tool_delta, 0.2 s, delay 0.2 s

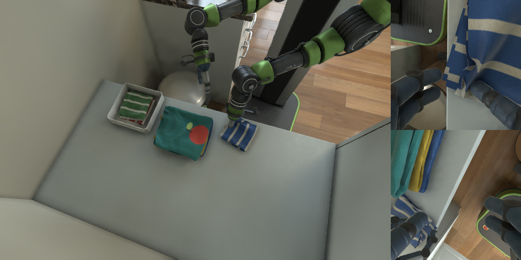R 4 721 486, 8 93 -37, -19 37 91, 63, tips 0 -40 146, 12 40 147, -12 40 147. L 127 802 381, 8 98 19, -37 21 -91, 33, tips 0 26 146, 12 -24 147, -12 -24 147. Base. Camera 831, -5 93 37, 100 5 0

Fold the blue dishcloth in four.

R500500500500500500501t500500500i500500500m500500500 L491490502500500500501i500500500m500500500 B500500500
